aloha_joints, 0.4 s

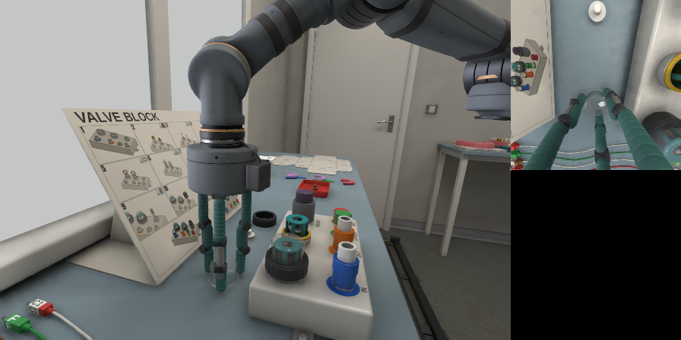R joints 0 -26 64 66 -15 59 -126, 640 209 22, -1 0 -100, -69 -72 1, 43. Torso joints 773. Camera 496 542 269, 27 -94 -22, -96 -28 3
[-0.005, -0.450, 1.125, 1.152, -0.269, 1.024, -2.202, 0.33, 0.773]

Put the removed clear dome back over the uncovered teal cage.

[0.022, -0.480, 0.959, 1.252, -0.294, 1.104, -2.223, 0.26, 0.773]
